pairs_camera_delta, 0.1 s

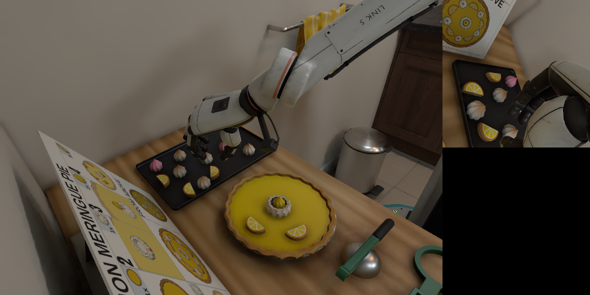R -20 15 711, -1 55 84, -98 -16 9, 31, tips 21 41 177, 30 92 178, 6 93 178, -18 93 173, -39 96 155. Camera 1370, -6 -80 -60

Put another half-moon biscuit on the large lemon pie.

position x=+0 y=+1 z=+2 rotation rx=+0.0 ry=+0.0 rz=+0.3 grip=-1 thumb thumb_x=+0 thumb_y=+1 thumb_z=+0 little little_x=+0 little_y=+0 little_z=+0
